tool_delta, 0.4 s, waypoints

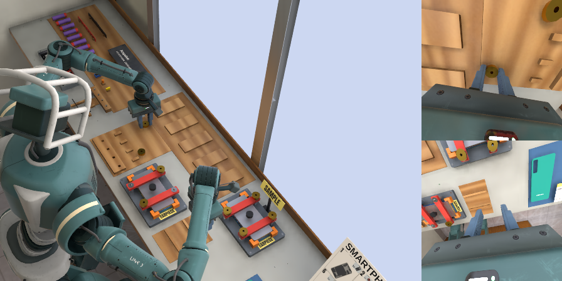R 53 1373 846, 0 100 0, 54 -1 -84, 40. L -162 1540 1363, -1 100 0, -89 0 -45, 26. Base. Camera 1545, 4 77 64, 100 -5 0

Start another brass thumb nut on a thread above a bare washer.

R500499500500500501500 L500500496500500500496 B500501500
